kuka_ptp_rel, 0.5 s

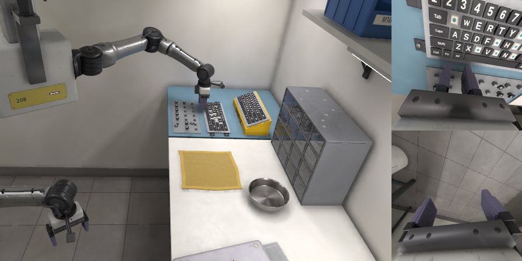R joints 52 17 -59 81 51 -99 51, 560 -83 695, 0 0 -100, 0 -100 0, 94. L joints 78 110 -98 86 95 -71 32, 206 760 794, 0 1 -100, 84 -54 0, 24. Torso joints 196. Camera 1301 -225 1591, -63 55 -55, 61 79 9

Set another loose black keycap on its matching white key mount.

R: PTP_REL {A1 -0.05, A2 -0.14, A3 -0.09, A4 -0.40, A5 -0.13, A6 0.31, A7 -0.17}
L: PTP_REL {A1 0.56, A2 12.81, A3 -4.86, A4 15.21, A5 -3.94, A6 4.30, A7 2.58}
SET_torso({t1 2.3})
